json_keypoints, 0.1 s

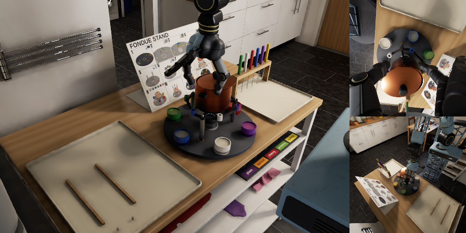R 597 -88 241, 5 1 -100, 99 12 5, 76, tips 0 -58 176, 30 120 161, 0 42 178, -30 123 159. Camera 71 637 727, 55 -61 -57, -74 -67 0
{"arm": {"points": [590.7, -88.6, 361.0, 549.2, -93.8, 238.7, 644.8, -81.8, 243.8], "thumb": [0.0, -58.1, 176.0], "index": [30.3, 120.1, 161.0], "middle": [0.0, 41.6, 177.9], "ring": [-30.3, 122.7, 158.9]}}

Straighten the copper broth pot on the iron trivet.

{"arm": {"points": [590.7, -88.8, 356.9, 557.5, -92.8, 235.0, 636.0, -83.2, 239.0], "thumb": [0.0, -48.6, 176.0], "index": [30.3, 124.2, 157.2], "middle": [0.0, 33.5, 177.8], "ring": [-30.3, 124.3, 157.4]}}
